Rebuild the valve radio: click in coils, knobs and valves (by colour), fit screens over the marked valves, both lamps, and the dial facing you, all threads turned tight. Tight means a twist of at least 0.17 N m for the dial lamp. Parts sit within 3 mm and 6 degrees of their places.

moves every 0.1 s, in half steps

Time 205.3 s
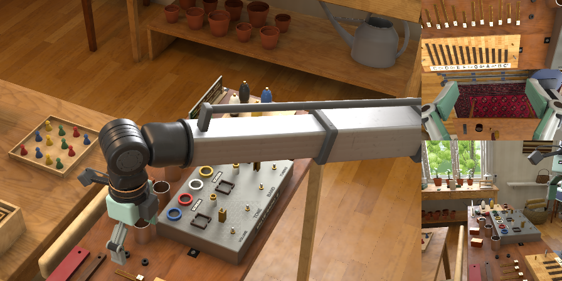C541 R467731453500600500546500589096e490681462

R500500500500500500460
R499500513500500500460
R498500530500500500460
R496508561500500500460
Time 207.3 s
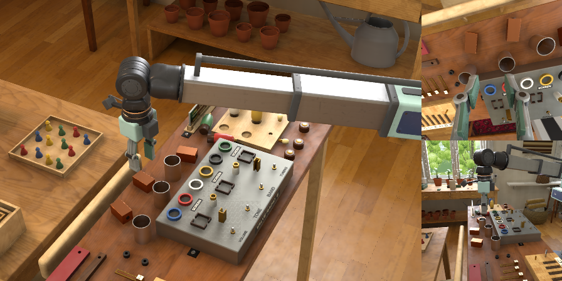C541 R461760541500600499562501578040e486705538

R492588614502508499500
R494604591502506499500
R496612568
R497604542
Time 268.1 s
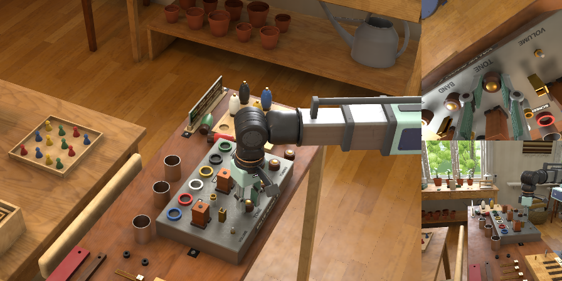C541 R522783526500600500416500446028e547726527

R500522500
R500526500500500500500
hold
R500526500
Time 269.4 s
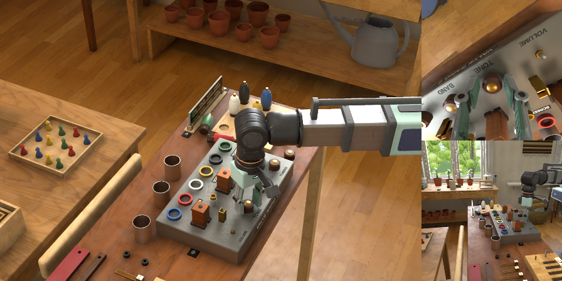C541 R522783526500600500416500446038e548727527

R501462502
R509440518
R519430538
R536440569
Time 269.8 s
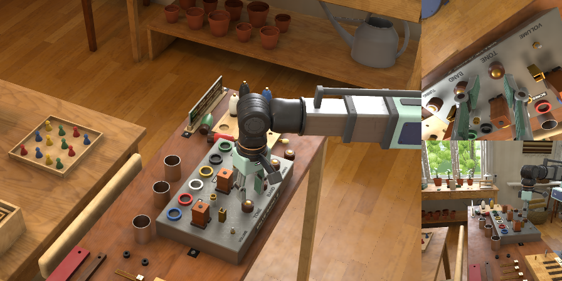C541 R524774529500600500416500446038e549720529

R549462596
R560488612
R564502621500500500503
R564512621
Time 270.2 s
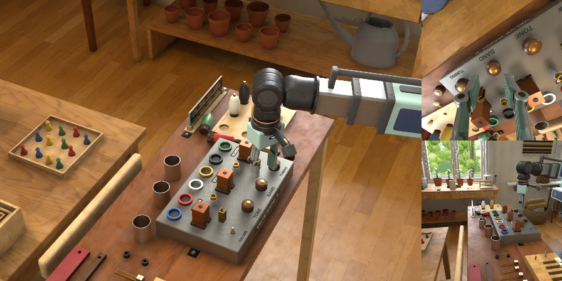C541 R533771547500600500416499446041e557717542

R564516621
R563518622
R563520622
R562526620
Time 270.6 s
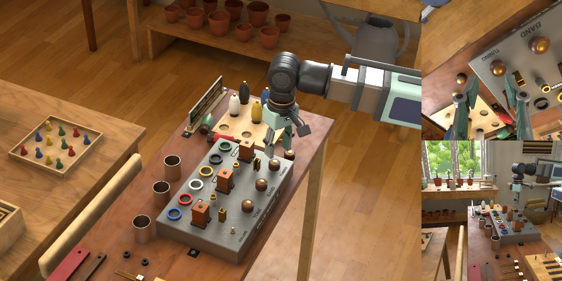C541 R544774567499600499416499446041e567719559

R561536616
R554554599
R543566581
R529568552
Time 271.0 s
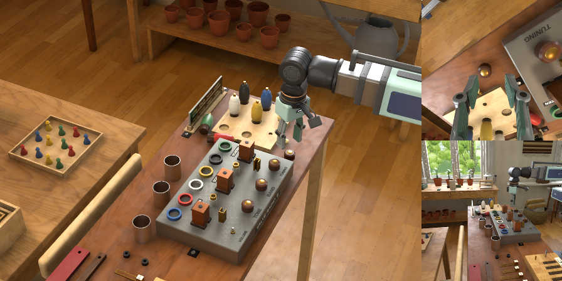C541 R552783583500600499416499446041e575725572

R515558531
R508538512
hold
hold
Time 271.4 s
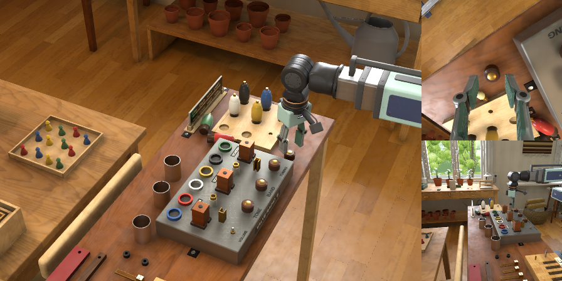C541 R553789585500600500416500446041e577731575

hold
hold
R496510501
R497520503
R497536503
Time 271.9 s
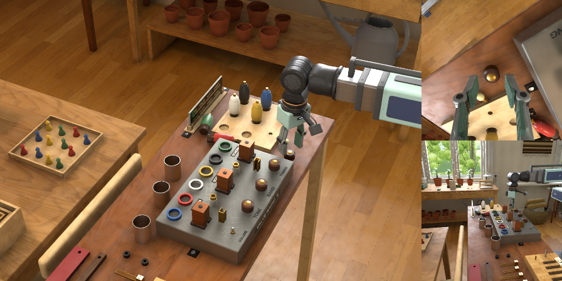C541 R553790585500600500416500446041e576732575

R499544502
R500538500
R500526500
R500512500
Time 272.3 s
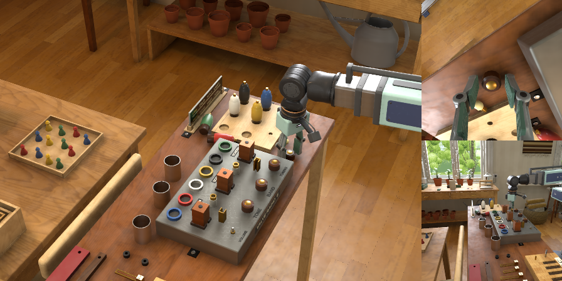C541 R553796585500600500416500446041e576737575

hold
hold
R500500500500500500460
hold
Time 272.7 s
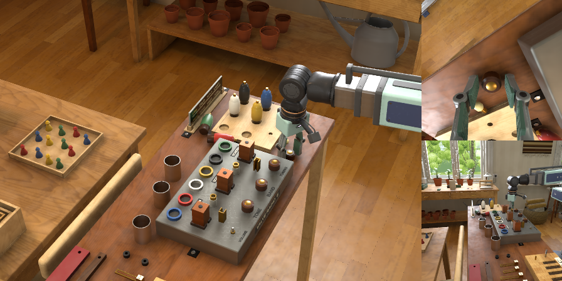C541 R553797586500600500416500446035e576738575

hold
hold
hold
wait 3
R500480500
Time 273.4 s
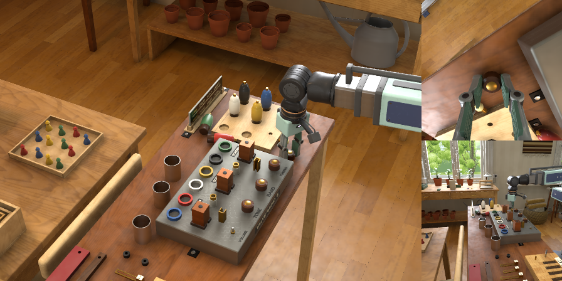C541 R553797585500600500416500446029e576738575

R497456497
R492424488
R486404471
R472400443
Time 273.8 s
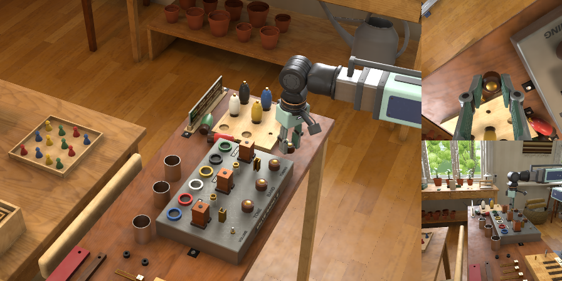C541 R552787584500600500416500446029e575730574

R459410418
R446436395
R438462380
R433482371
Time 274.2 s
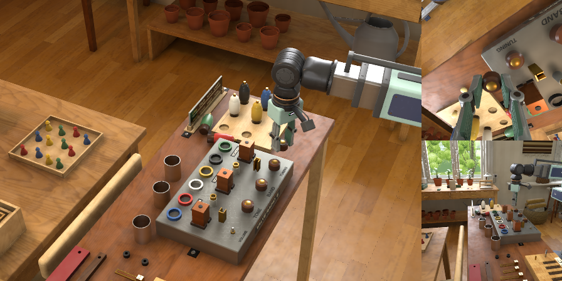C541 R544775569500600501416500446029e569720562

R432494367
R432498367
R432500367
R433500369
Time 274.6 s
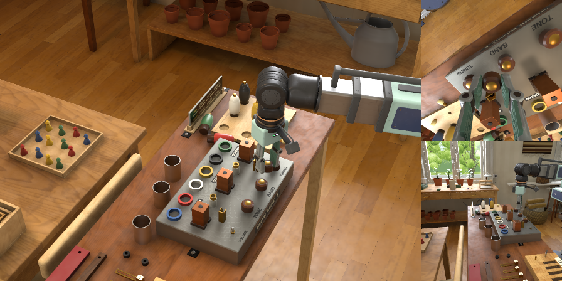C541 R533774548500600501416500446029e558719545

R433502369
R432502367
R433502369
R436504374
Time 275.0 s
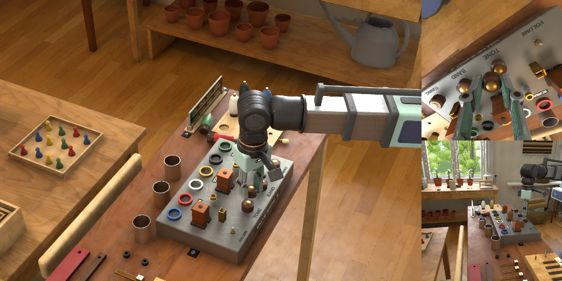C541 R523774526500600501416500446029e548719527

R441508385
R454514407
R465518433
R481516462
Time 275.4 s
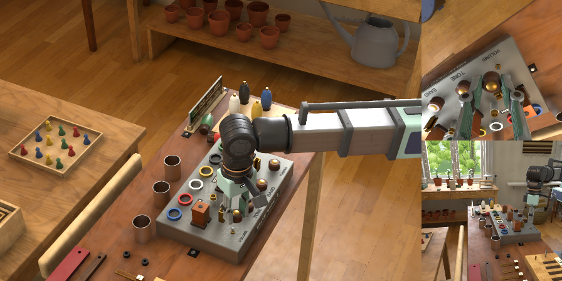C541 R514776510500600501416500446029e539721513

hold
hold
R500500500
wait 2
R501506502
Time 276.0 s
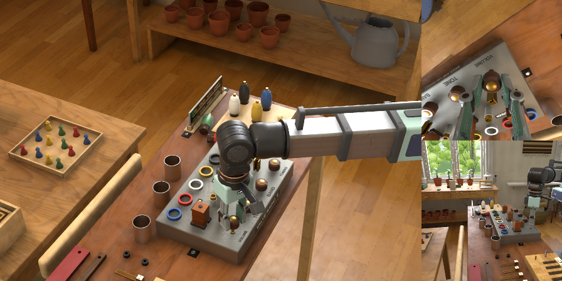C541 R513777508500600500416500446029e538722512

R499514502
R499518502
R499516502
R500514500
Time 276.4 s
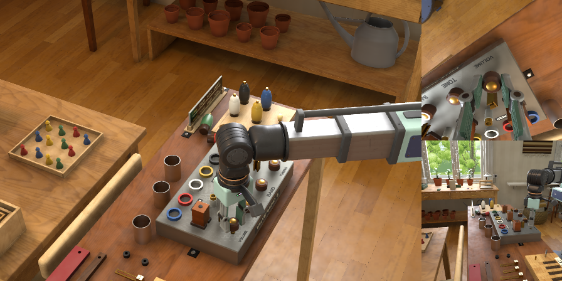C541 R513779508500600500416500446029e538724512

R500516500
R500518500
R500518500
R500520500
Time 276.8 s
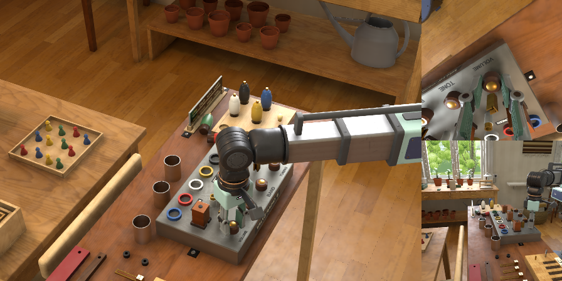C541 R513782508500600500416500446029e538726512

R500522500
R500522500
R500526500
hold
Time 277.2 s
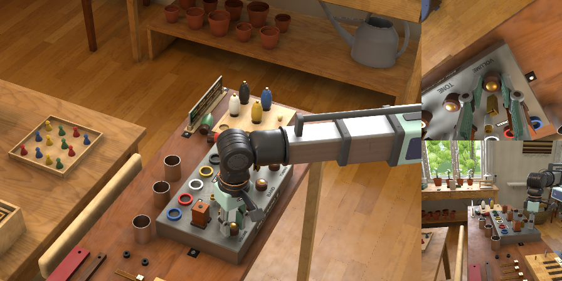C541 R513783508499600500416499446029e538727512

R500526500
hold
hold
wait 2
R500512500
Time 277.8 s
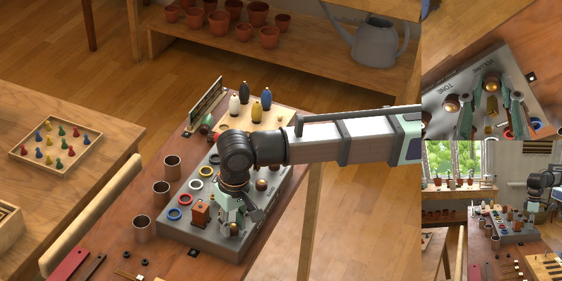C541 R513783508499600500416499446029e538727512

R500504500501500498510
R500502500499500498509
hold
hold
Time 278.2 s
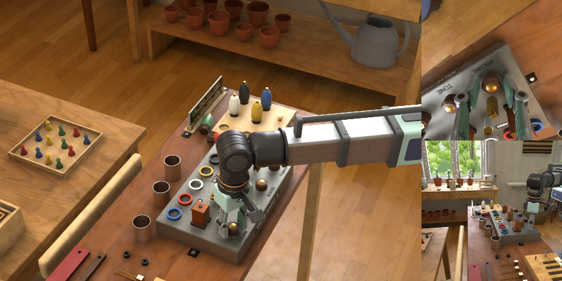C541 R513784508500600500416500446038e538727512

R500494500
R500478500
R500458506502502499500
R506436529502506499500
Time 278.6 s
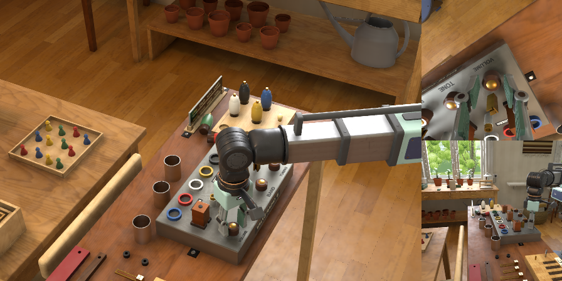C541 R513781508500600500416500446038e538725512

R510428559500510500500
R518436595500520500500
R521456621500528500504
R525476634500538500500
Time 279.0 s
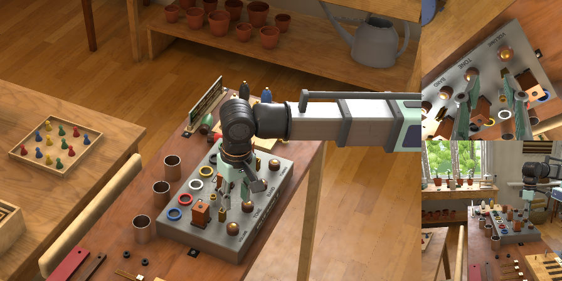C541 R515770521500600500411500454038e540716523

R525490636500544500500
R524496632500548500500
R522500625500550500500
R520502619502550499500
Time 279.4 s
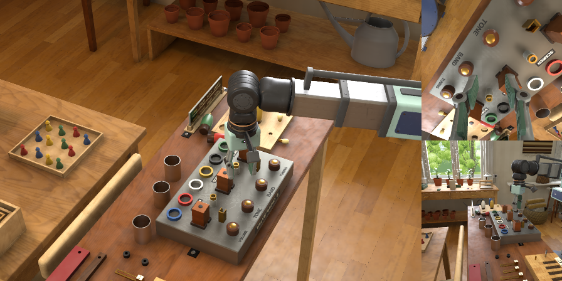C541 R519769542500600499402500478042e544715541

R521502613502550499500
R520500609502550499500
R519500607500550500500
R519500607500552500500
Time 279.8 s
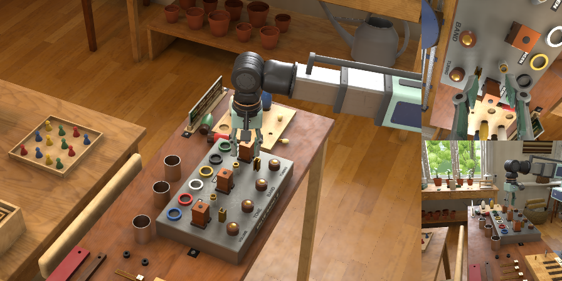C541 R522769560500600500400500506042e547715556

R519500607500552500500
R520500609502552499500
R521500613502550499500
R523500620502550499500
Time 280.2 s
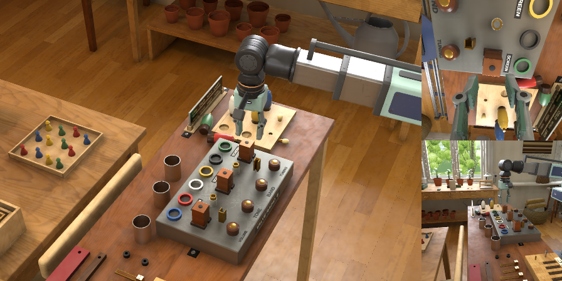C541 R525769578500600500406500535042e549715571

R522500627500550500500
R525500634500548500500
R524502639500542500500
R525504636502534499500
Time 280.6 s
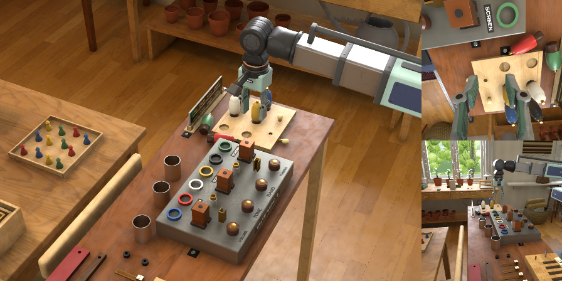C541 R529769599500600499419500558042e552715589

R523508629502526499500
R518512603
R514516575502508499500
R508512543
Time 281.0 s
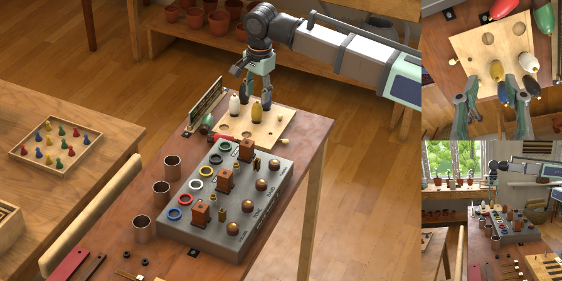C541 R532771617500600500426500567042e554716605

hold
hold
hold
hold
R499522502
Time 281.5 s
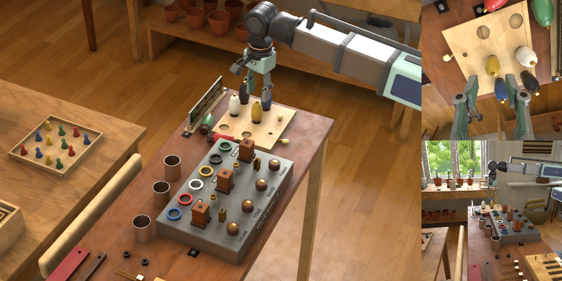C541 R533772620500600500426500568042e554717607

R499544502
R499570502
R499580502
R500576500
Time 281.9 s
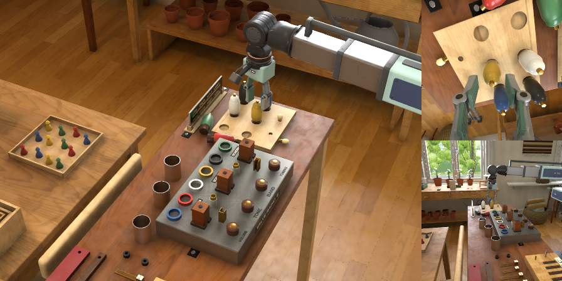C541 R533781620500600500426500568042e554725607

R500564500
R500544500
R500526500
R500512500
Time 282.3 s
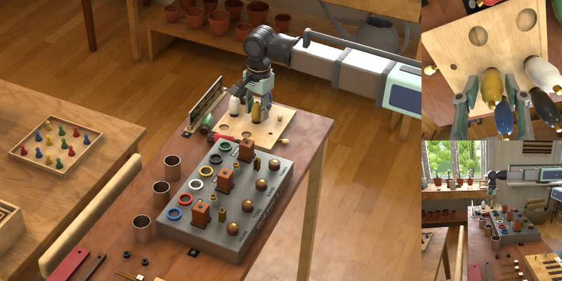C541 R533789620500600500426500568042e554732607

hold
hold
R500500500500500500460
R500500500500500500460
R500500500500500500460
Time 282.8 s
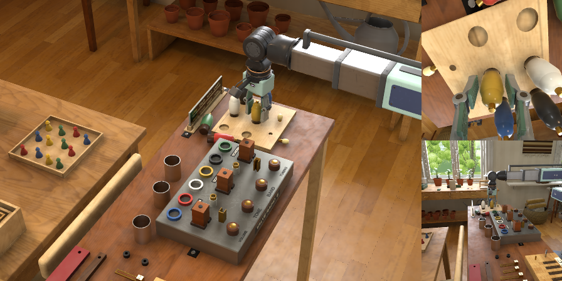C541 R533790620500600500426500568039e554732607

R500500500500500500461
hold
hold
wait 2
R500482500
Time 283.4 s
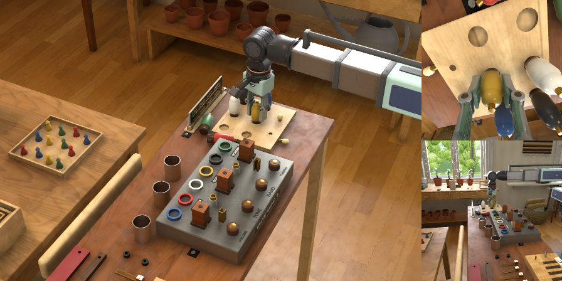C541 R533790620500600500426500568030e554732607

R499460498
R492432486500502500500
R483414469500504500500
R467416441500508500500
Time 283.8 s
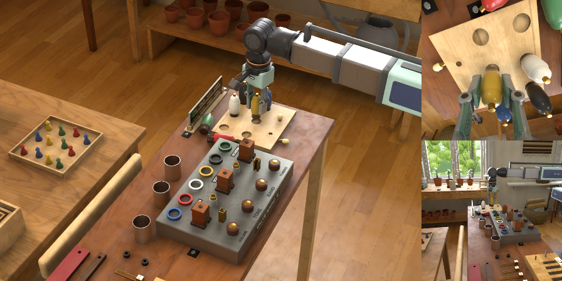C541 R532781619500600500427500568030e553725605

R454428415500510500500
R442454394498512501500
R435474385498514501500
R432488380498516501500
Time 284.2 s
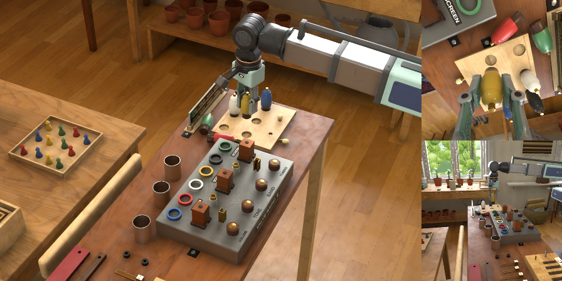C541 R523772604500600500431500573030e546717593

R431496378500518500500
R433500377500518500500
R433500377500518500500
R433500377498516501500
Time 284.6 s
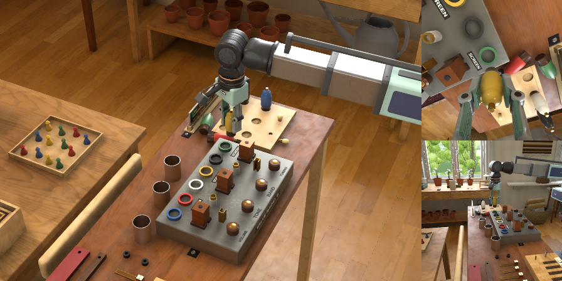C541 R512771584500600501439500579030e536717576

R434500379498514501500
R437504385498512501500
R442506396500510500500
R454512417
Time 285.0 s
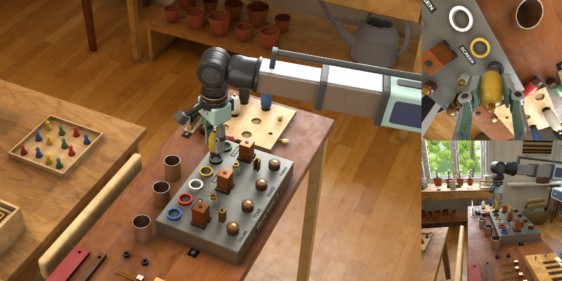C541 R502772565500600500445500584030e526717560

R467514439
R480512466
R491506484498500501500
R496502495
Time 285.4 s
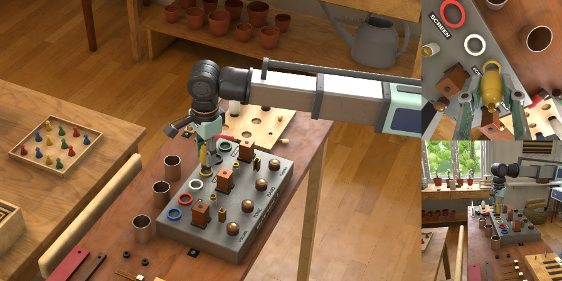C541 R498774557500600500446500584030e522719554

hold
hold
R501506502
R499512504
R499516504
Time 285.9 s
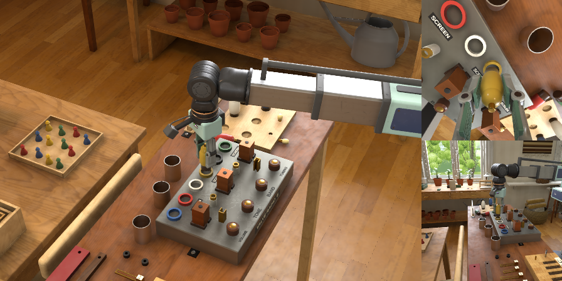C541 R498774557500600500446500584030e522719554

R499516502
R500518500
R500522500
R500526500
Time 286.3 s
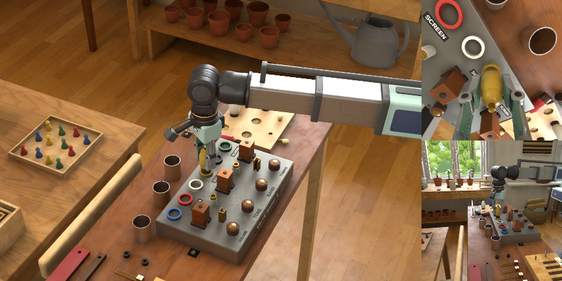C541 R497777558500600500446500584030e522722554

R500526500
R500524500
R500528500
R500528500
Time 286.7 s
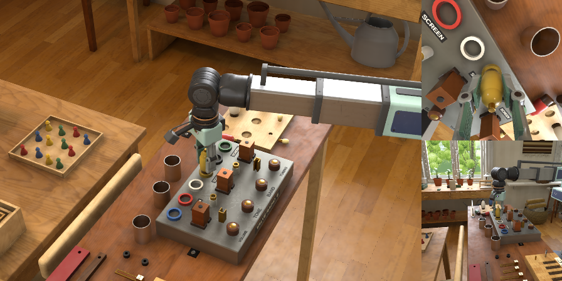C541 R498779557500600500446500584030e522723554

hold
hold
R500514500
R500504500500500500510
R500502500
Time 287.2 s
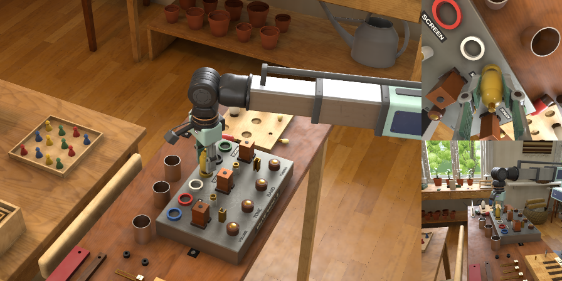C541 R498779557500600500446500584031e522723554

hold
hold
R500494500
R500478500
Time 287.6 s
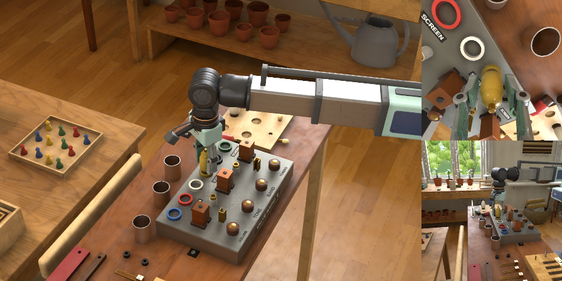C541 R498779558500600500446500584040e522723554

R500456500
R500428500
R499410504
R501412527501506498500
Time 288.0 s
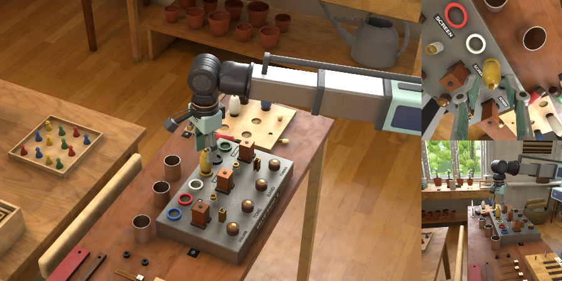C541 R497768558500600500446500584040e522715554

R506426552502512493500
R508462581504524491500
R511496599505536486500
R511522599506544484500
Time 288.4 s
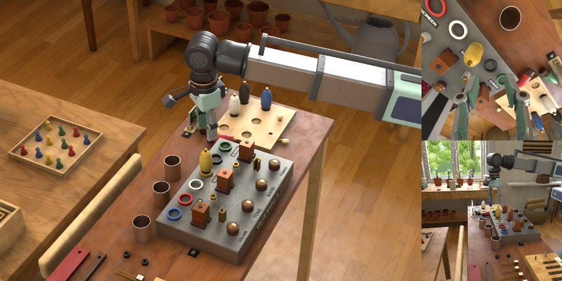C541 R499761570505600502458501591040e521708563

R510532595510546483500
R509536585512546482500
R510538580512546484500
R509544578514548484500
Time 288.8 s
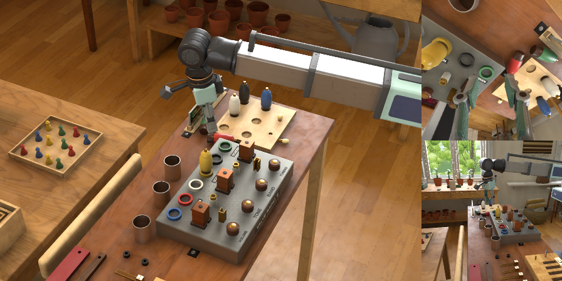C541 R500767584515599504483498599040e516713574

R509552578514548484500
R509566576515544486500
R507576571513538488500
R506576552510526491500
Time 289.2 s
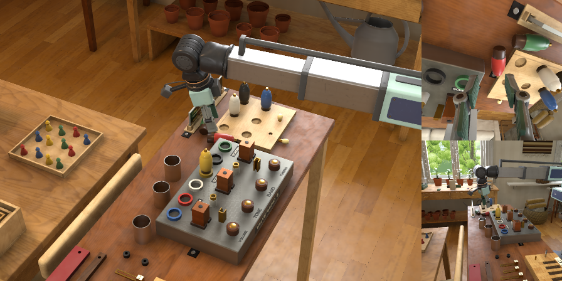C541 R502778596525597507507491599040e512722584

R503566532507516494500
R502544514
hold
hold
